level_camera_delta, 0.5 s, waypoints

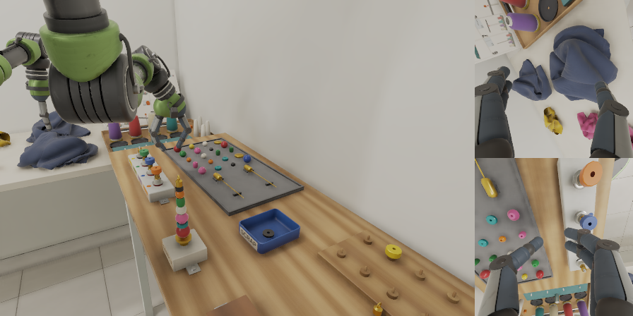R -195 311 803, -6 100 -3, -90 -7 -43, 32, tips 0 -25 145, 12 24 146, -12 24 146. L -646 271 1029, -5 83 56, -10 55 -83, 126, tips 0 75 145, 12 -74 147, -12 -74 147. Base. Camera 419, 0 40 92, 100 -1 0

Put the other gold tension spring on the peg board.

R383509584499485502499t500500500i500500500m500500500 L500500500 B500500500
